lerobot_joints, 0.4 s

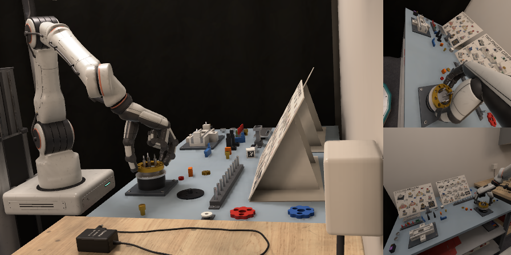R joints 39 2 115 18 79 -125, 473 -163 85, -1 0 -100, 69 72 0, 76, tips 22 13 176, 34 109 178, 9 110 178, -15 61 80, -31 60 72. Torso joints 407. Base. Camera 941 -1378 424, -26 95 -19, 96 25 -9
{"j1.pos": 39.1, "j2.pos": 2.2, "j3.pos": 114.8, "j4.pos": 18.4, "j5.pos": 78.5, "j6.pos": -125.5, "grip.pos": 56, "thumb_x.pos": 21.6, "thumb_y.pos": 12.6, "thumb_z.pos": 176.4, "index_x.pos": 33.8, "index_y.pos": 109.4, "index_z.pos": 177.9, "middle_x.pos": 9.2, "middle_y.pos": 109.9, "middle_z.pos": 177.9, "ring_x.pos": -14.6, "ring_y.pos": 60.7, "ring_z.pos": 79.5, "little_x.pos": -31.5, "little_y.pos": 59.8, "little_z.pos": 72.4, "t1.pos": 406.8, "forward.pos": 0.0, "left.pos": 0.0, "turn_left.pos": 0.0}

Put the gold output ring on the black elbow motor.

{"j1.pos": 39.0, "j2.pos": 2.5, "j3.pos": 115.1, "j4.pos": 18.7, "j5.pos": 78.1, "j6.pos": -125.6, "grip.pos": 45, "thumb_x.pos": 22.4, "thumb_y.pos": 29.3, "thumb_z.pos": 175.3, "index_x.pos": 32.9, "index_y.pos": 100.8, "index_z.pos": 176.8, "middle_x.pos": 9.1, "middle_y.pos": 102.7, "middle_z.pos": 175.6, "ring_x.pos": -14.9, "ring_y.pos": 61.1, "ring_z.pos": 79.2, "little_x.pos": -30.9, "little_y.pos": 59.8, "little_z.pos": 72.5, "t1.pos": 406.8, "forward.pos": -0.1, "left.pos": -0.1, "turn_left.pos": 0.0}
